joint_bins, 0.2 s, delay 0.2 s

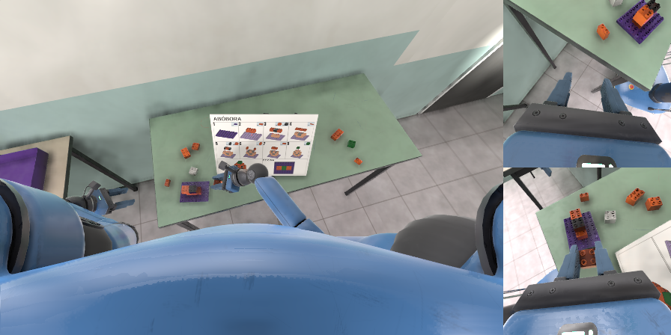R joints -35 -2 89 44 -58 116, 379 151 96, 8 77 -64, 100 -10 0, 30. L joints 70 18 61 36 -101 59, 330 529 58, 43 -52 -74, -77 -64 0, 55. Torso joints 728. Base. Camera 90 0 891, 41 0 -91, 0 -100 0

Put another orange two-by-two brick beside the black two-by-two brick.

121 141 107 135 132 119 0 128 128 129 128 128 128 150 128 128 128 128
